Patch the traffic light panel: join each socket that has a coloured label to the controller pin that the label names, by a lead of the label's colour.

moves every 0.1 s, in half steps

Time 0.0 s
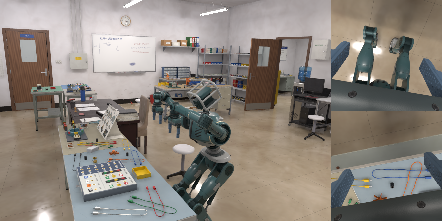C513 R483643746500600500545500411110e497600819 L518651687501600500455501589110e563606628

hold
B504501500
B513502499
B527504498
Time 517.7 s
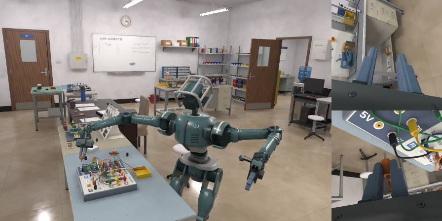C513 R359682640495576435600500492012e426627713 L600654516447536423504591540030e672620619

R493566505
R499544501
R500522500
R500506500501500499500
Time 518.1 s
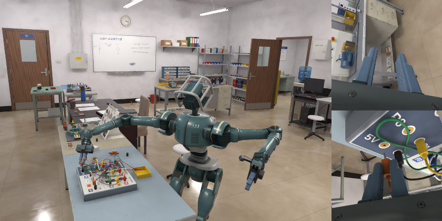C513 R359691640495576435600500492012e426631711 L600654516447536423504591540030e672620619

R500500500
hold
hold
hold
R503508500
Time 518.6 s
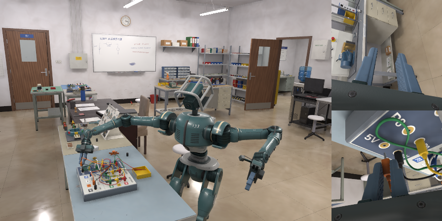C513 R359691640495577436600500492012e425631711 L600654516447536423504591540030e672620619

R503516500
R503514500
R500510500
R500508500
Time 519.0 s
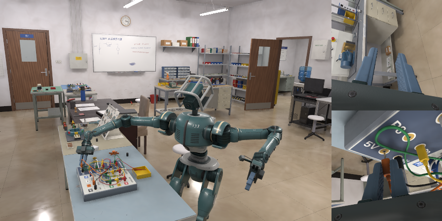C513 R359693640495577436600500492012e426631711 L600654516447536423504591540030e672620619

R500508500
R499510499
R500512500
hold
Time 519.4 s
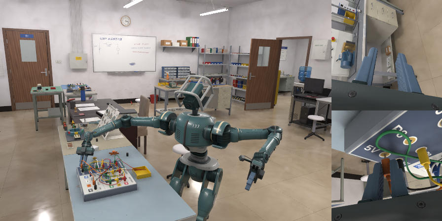C513 R359695640495576435600500492012e425632710 L600654516447536423504591540030e672620619

R500508500
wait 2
R500512500
R500518500
R501522501
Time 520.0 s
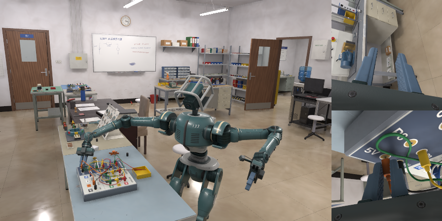C513 R359696640495576435600500492012e425633710 L600654516447536423504591540030e672620619

R501524501
R501528501503500500500
R501532501
R501532501
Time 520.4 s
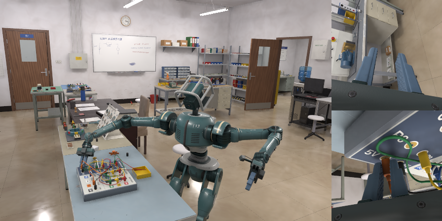C513 R359696640494575434600501492012e426633710 L601654516446536423503592540030e672620619

hold
hold
R503534503
hold
R504534504
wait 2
R504538504
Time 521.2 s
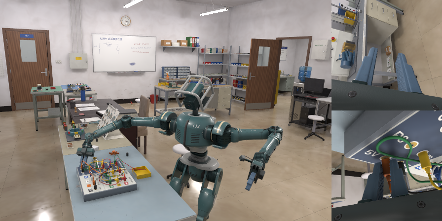C513 R359696640494575434600501491012e426633711 L601654516446536423503592540030e672620619

R504542504
R506546505
R506548505
hold
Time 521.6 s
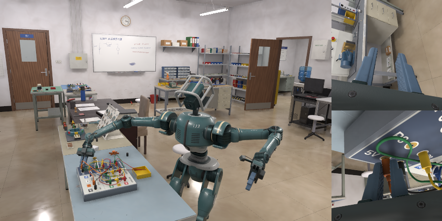C513 R359696640493573433600501491012e426634711 L601654516446536423503592540030e672620619

hold
R507554507
R507558507
hold
hold
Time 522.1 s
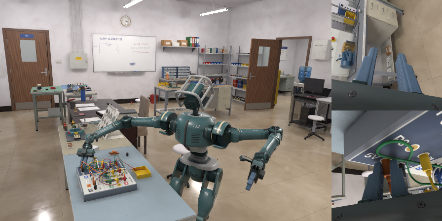C513 R359697640493573432600501491012e426634711 L601654516446536423503592540030e672620619

hold
R503530506
R501512501
R501502501
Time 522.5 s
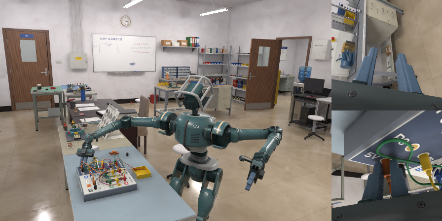C513 R359697640494575435600500492012e426634710 L600654516447536423504591540030e672620619

R501496501
hold
hold
R500498500500500500500
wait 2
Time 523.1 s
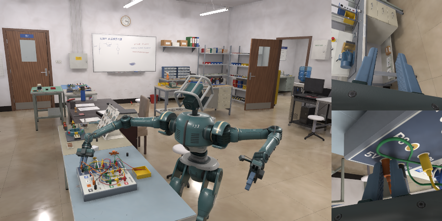C513 R359697640495576436600500492012e425633710 L600654516447536423504591540030e672620619

hold
R500500500
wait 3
R500500500500500500510
R500500500500500500509
hold
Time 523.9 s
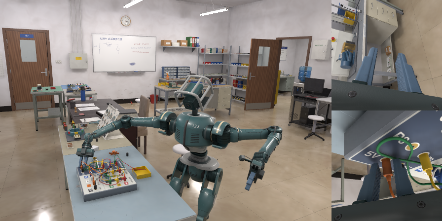C513 R359697640495576436600500492021e425633710 L600654516447536423504591540030e672620619

hold
hold
R502488510
R504468525500500500509
R511442535496496499500
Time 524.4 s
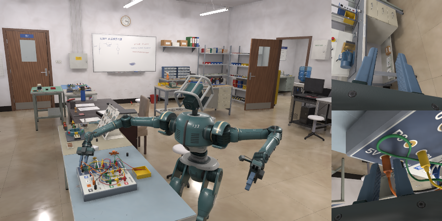C513 R360694642494576436600500492021e426632713 L600654516447536423504591540030e672620619

R520418535491488497500
R531410531489476506500
R541418524488466519500
R546438518498462528500
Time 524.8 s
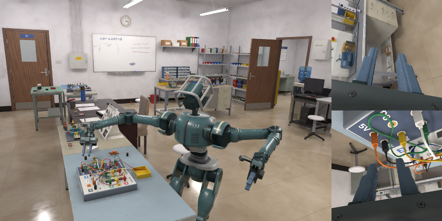C513 R366677649501571430600506507030e430629724 L600654516447536423504591540030e672620619

R543456513515464533500
R539468511525468537500
R536474511528468540500
R536478514519468545500
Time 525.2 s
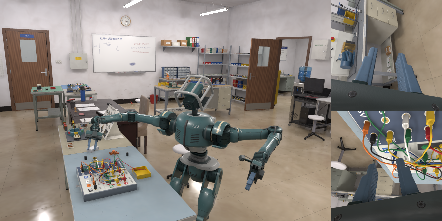C513 R374669652497581442589528535030e434628732 L600654516447536423504591540030e672620619

R537476513502468548500
R536478514486478547500
R533480512472488548500e567528578
R530484512466498545500e572532575
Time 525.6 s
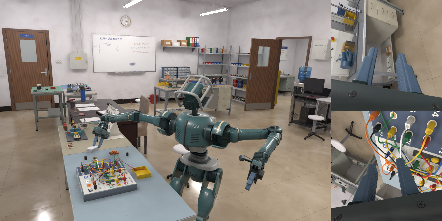C513 R382664655479572434567560544030e444632746 L600654516447536423504591540030e672620619

R529484510466506542500e575532567
R527482509470512541500e570526554
R527482509475514542500e564518543
R529480507481512535500e554512533
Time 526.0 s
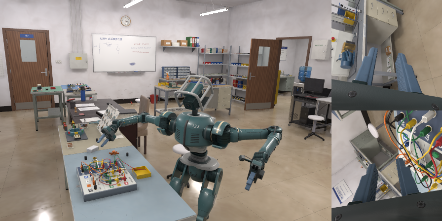C513 R388660657455546423545586524030e459637758 L600654516447536423504591540030e672620619

R529478507488508522500
R527476509495506512500
R526478510
R519484506
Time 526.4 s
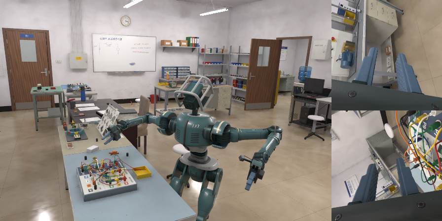C513 R394655659447536424536591517030e466639762 L600654516447536423504591540030e672620619

hold
hold
R500500500
hold
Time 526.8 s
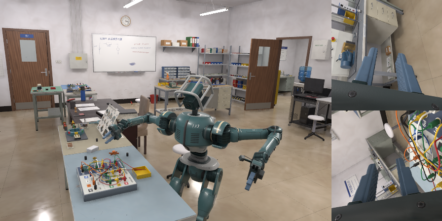C513 R395654659447536424537591518030e467639763 L600654516447536423504591540030e672620619

R500500500
hold
hold
hold
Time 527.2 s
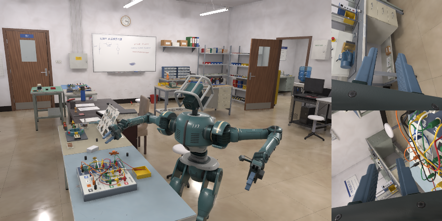C513 R395654659447536424537591518030e467639763 L600654516447536423504591540030e672620619

done
